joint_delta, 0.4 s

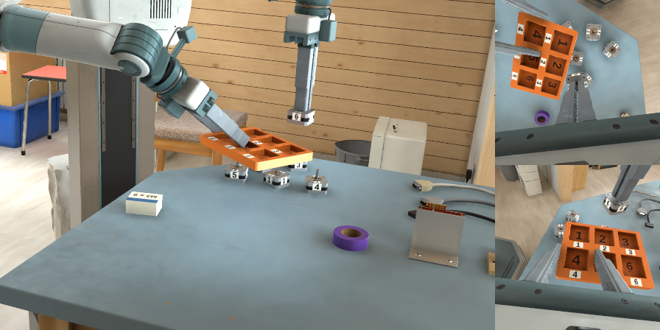R joints 78 37 -85 82 -56 57 -64, 671 -55 110, -7 76 -65, 100 9 0, 67. L joints 95 14 -90 66 94 -93 83, 731 67 175, -1 0 -100, -52 86 0, 4. Torso joints 650. Camera 1666 -652 455, -79 51 -33, 52 85 6

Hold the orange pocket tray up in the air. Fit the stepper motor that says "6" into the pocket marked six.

R500482498531513546452490 L490422499441492507382496
